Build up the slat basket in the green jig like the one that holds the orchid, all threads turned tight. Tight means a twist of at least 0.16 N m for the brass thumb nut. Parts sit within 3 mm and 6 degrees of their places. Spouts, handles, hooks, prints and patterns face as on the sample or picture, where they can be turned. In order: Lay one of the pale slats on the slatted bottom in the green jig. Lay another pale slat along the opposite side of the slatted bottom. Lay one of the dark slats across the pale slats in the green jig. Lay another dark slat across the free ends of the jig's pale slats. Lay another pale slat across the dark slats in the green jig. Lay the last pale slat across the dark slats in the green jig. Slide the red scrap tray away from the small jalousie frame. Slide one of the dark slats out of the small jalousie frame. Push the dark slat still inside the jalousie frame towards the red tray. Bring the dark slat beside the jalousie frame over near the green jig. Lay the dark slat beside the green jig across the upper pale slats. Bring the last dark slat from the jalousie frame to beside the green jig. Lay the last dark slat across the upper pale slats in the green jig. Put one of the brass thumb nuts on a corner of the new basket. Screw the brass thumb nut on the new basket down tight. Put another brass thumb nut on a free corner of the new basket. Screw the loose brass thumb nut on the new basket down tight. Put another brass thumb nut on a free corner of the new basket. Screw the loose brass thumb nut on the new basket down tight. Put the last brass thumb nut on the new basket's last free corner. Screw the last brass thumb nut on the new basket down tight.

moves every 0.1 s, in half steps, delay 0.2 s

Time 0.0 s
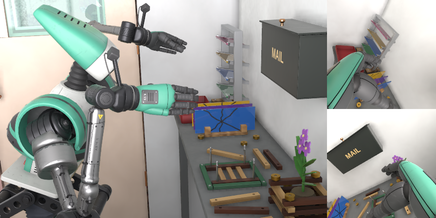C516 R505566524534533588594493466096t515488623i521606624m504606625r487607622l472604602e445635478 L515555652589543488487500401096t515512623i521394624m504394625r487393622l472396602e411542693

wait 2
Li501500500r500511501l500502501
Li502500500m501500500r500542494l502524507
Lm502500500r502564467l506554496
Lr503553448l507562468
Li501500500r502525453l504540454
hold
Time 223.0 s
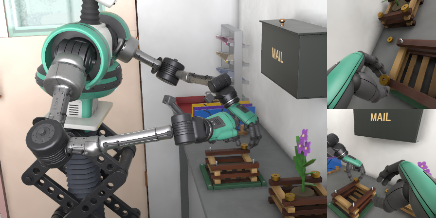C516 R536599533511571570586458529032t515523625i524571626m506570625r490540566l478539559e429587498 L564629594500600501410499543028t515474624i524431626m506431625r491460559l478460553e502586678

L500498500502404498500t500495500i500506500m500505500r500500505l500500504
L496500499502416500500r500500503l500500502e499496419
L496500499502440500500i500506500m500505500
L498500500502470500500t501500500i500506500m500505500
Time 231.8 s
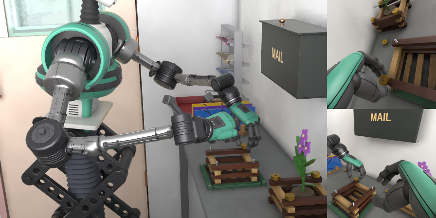C516 R536599533511571570586458529032t515523625i524571626m506570625r490540566l478539559e429587498 L564629594499600501412499547026t516473625i524433626m506432625r491460559l478460554e500590678

L498500500502464500500t499500500i499501499m500506500
Lt501496499i499505499m500503499
Lt501491498i499506498m500504498r500500499l500500499
Lt502487496i499507498m500504497r500500497l500500497
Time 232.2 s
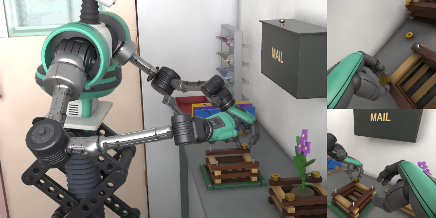C516 R536599533511571570586458529032t515523625i524571626m506570625r490540566l478539559e429587498 L564629593500600501401500517020t514471625i524437626m507435626r490459565l479461559e499592672

L500500500500500500500t502490497i499505498m500504498
L500500500500502500500t502490497i499506498r500500497
L500500502500522500500t502486496i499508498m499506498r500500497l501499498
L500500502500548500500t502485496l501499498
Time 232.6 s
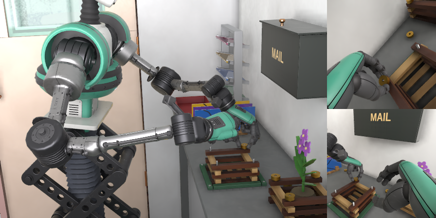C516 R536599533511571570586458529032t515523625i524571626m506570625r490540566l478539559e429587498 L564629594500600501402500517018t515470624i524438626m507436625r490459563l479461557e499592672

L500500500500568500500m499507498r500500497l501499498e510482544
L500500500500580500500t501484495i498509497l500500498
L500500502500584502500t501482494i498510496m500507497r500499497l500500498
L500500500498584502500t500481494m500507497l500500498
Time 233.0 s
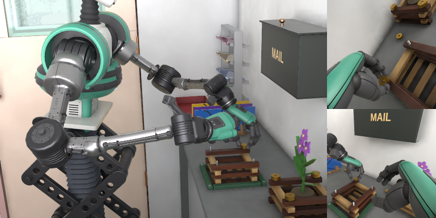C516 R536599533511571570586458529032t515523625i524571626m506570625r490540566l478539559e429587498 L564629594500600502415499552017t516470624i525438626m506437625r490459560l479460554e500589680

L500500500498578502500r500499498l500499498
L500498500498566500500r500499498
L500498500498540500500
L500498500500516500500
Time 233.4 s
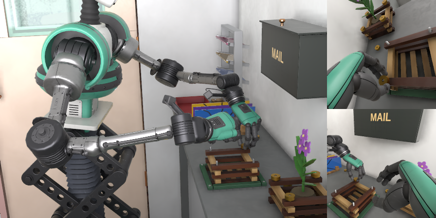C516 R536599533511571570586458529032t515523625i524571626m506570625r490540566l478539559e429587498 L564629594500600501458499591017t517469624i524438625m506437625r490458557l478459552e503584680

L500498500500504500500
Lt498481494i498511497r499499499
hold
Lt498485495i498509498m500505498r500499500
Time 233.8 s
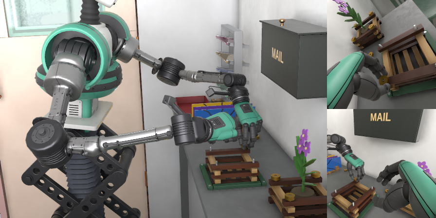C516 R536599533511571570586458529032t515523625i524571626m506570625r490540566l478539559e429587498 L564629594500600501469499595017t517469624i524438626m506437625r490457556l478459551e504584680

L500500500500498500500t499494499i499504499m500502499r501500500
L500500500500492500500t500501500i500500499m500500499
L500500502500470500500t500502500i500499499m500499500r500501500
L500500502502442500500t500502500i500498500m500498500
L500500502502418500500t500502500i500498500m500498500
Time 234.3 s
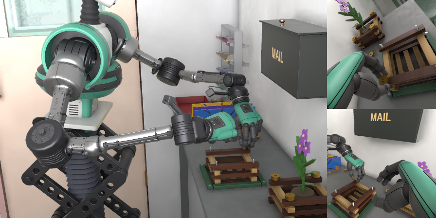C516 R536599533511571570586458529032t515523625i524571626m506570625r490540566l478539559e429587498 L564629593500600501464499593019t517471625i524437626m506436625r491457556l478459551e503585681

L500500500500404498500t500504500i500494500m500496500r500500501l500500501
L500498498500398498500t499503500m500496500r500501504
L500498498500398498500i499496500m500498500l500502505
L500498498500398500500t499501500i499499500r500501507l500501503
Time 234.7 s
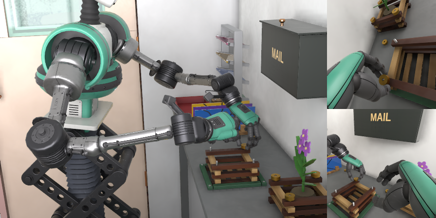C516 R536599533511571570586458529032t515523625i524571626m506570625r490540566l478539559e429587498 L564630594499600501417499556026t517474625i524433626m506432625r490458557l478459552e500589678

L500500500500398500500t499498500i500503500m500502500r500501507l501502507e497504417
L498500498502406498500t499496500i500502500m500501500
L498498498502420498500t500490498i500504499m500503499r500500501l501500502
L498500500502450500500t500498500i500501500m501500500r500500501l500500501
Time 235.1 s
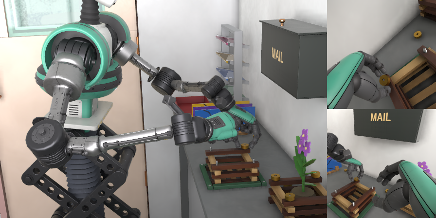C516 R536599533511571570586458529032t515523625i524571626m506570625r490540566l478539559e429586498 L564629594500600500401500485027t515474625i524432626m506431625r490460565l479461557e499591663

L498500500t500502500i500501500m501502500
L500500500
hold
Lt500498500i500502500m500501500
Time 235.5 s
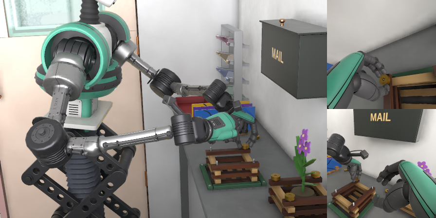C516 R536599533511571570586458529032t515523625i524571626m506570625r490540566l478539559e429586498 L564629593500600501410500457024t515472624i524433625m507433625r490460566l479461559e498591656

L500500500500502500500t500495500i500505500m500504500
L502500500500506500500
L502500500500516500500t500500499i500501500m500505500
L500500500500528500500t501489497i499504499m499503499r500500499l500500499
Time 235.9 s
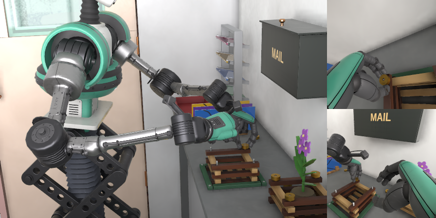C516 R536599533511571570586458529032t515523625i524571626m506570625r490540566l478539559e429586498 L564629593500600501409500458020t515471625i524436626m507436625r490460566l479461560e498591657

L500500500500538500500t502477492i498510496m499508496r500500497l501500497
L500500500500544502500t502474491i498512496m499509495
L500498500500546502500t501479492i498511496m500507496r500500497e506498547
L500498500498546500500t500478492i498513496m500508497r500500497l501500497
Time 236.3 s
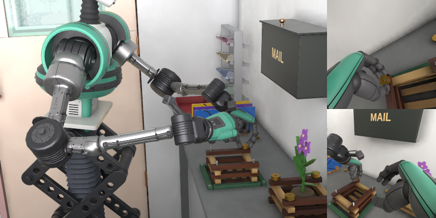C516 R536599533511571570586458529032t515523625i524571626m506570625r490540566l478539559e429586498 L564629594500600501401500483017t516469624i523436625m506438624r490460564l479461557e499592663

L500498500498546500500t499475491i498515495m500509497
L500498500500546500500t499473489i498517494m500510496r500500497
L500498500500536500500t499471488i498518494m500511495r500500497l500500498
L500498500500524500500l500500498
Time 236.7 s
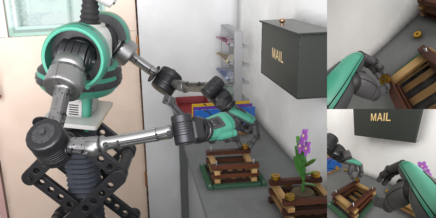C516 R536599533511571570586458529032t515523625i524571626m506570625r490540566l478539559e429587498 L564629594500600501401500516016t518468624i523435625m506438624r491460561l480461555e499591672

L500498500498518500500r499499497l500499498
L498498500498516500500
L498498500500516500500
L500498500500516500500t497472488r500499499l500499499
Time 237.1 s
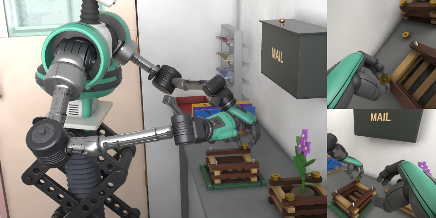C516 R536599533511571570586458529032t515523625i524571626m506570625r490540566l478539559e429587498 L564629594500600501405500530016t518468624i523435626m506438624r490460558l479460552e499591676

L500498500500516500500
L500498500500516500500
L500498500500516500500t497472488r500499499l500499499
L500498500500516502500
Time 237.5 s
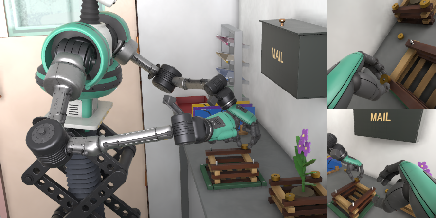C516 R536599533511571570586458529032t515523625i524571626m506570625r490540566l478539559e429587498 L564629594500600501409500540016t518468624i523435626m506438624r490459557l479459551e500590677

L500498500500516502500
L498498500500516500500t496472488m500510495r499498499
L498498500500516500500
L500500500500496500500
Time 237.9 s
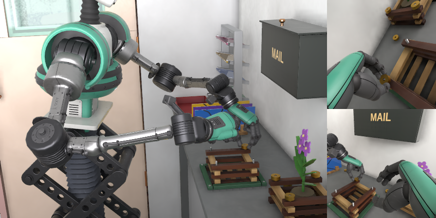C516 R536599533511571570586458529032t515523625i524571626m506570625r490540566l478539559e429587498 L565629594500600501414499550016t518468624i523435626m506438624r490458556l478458551e500589679

hold
hold
hold
Lt496472488i498517494
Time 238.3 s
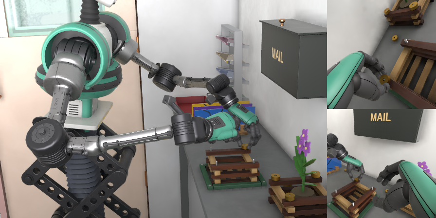C516 R536599533511571570586458529032t515523625i524571626m506570625r490540566l478539559e429587498 L565629594500600501413500550016t516468624i523436626m506438624r490457556l478458551e500590678

L500498500500506500500
L500498500500518500500
L500496500500528500500
L500496500500536500500
L500498500500542500500
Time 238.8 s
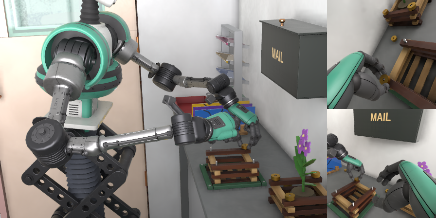C516 R536599533511571570586458529032t515523625i524571626m506570625r490540566l478539559e429587498 L565629594500600501419499559016t516468624i524436626m506438624r490457556l478458551e500589680

L500498500500544500500
L500496500500544500500
L500496500498542500500
L500496500498538500500
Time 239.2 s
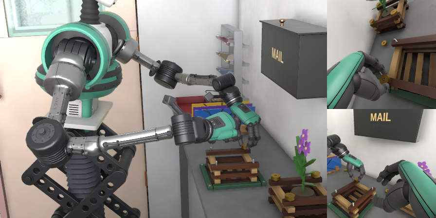C516 R536599533511571570586458529032t515523625i524571626m506570625r490540566l478539559e429587498 L565629594500600501437499578016t516468624i524436626m506438624r490457556l478458551e502586681

L500498500500528500500
L500498500500498500500t494473488m500510496
hold
hold
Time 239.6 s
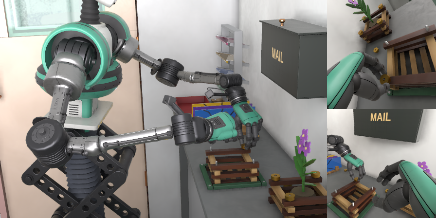C516 R536599533511571570586458529032t515523625i524571626m506570625r490540566l478539559e429587498 L565629594500600501455500589016t517468624i524435626m506439624r490457556l478458551e503585681

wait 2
Lt497476490i498516494m500509496
Lt497488496i499507498m500504498
Lt500501500i500499500m500499500
hold
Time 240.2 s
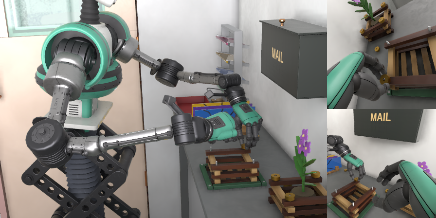C516 R536599533511571570586458529032t515523625i524571626m506570625r490540566l478539559e429587498 L565629594500600500450500587016t517468624i524435626m506438624r490457556l478458551e502585681

L498498500t499501500i500498500m500498500
Lt499501500i500498500m500498500
Lt499503500i500496500m500496500
Lt498506500m500494500r500502504l500501504
Li500499500r500501503l500501503
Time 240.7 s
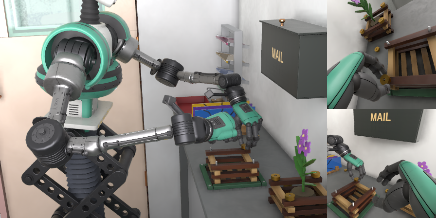C516 R536599533511571570586458529032t515523625i524571626m506570625r490540566l478539559e429587498 L565629594500600500451500587022t517471624i524432626m506436625r490457556l478458551e502585681

Lt499503500r500502507l501502506
Lr500501504l500501503
Lm500500501r500500504
Lr500500502l500500502
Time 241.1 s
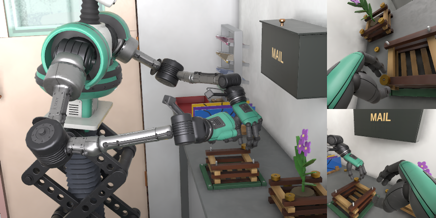C516 R536599533511571570586458529032t515523625i524571626m506570625r490540566l478539559e429587498 L565629594500600500451500587031t515476624i524430626m506430625r490459562l478460556e502585681

Lr500500502
Lr500500502
Lr500500502l501500502
L501488504500498500500
L503470510500496500500r500501501
L507470537500480500500
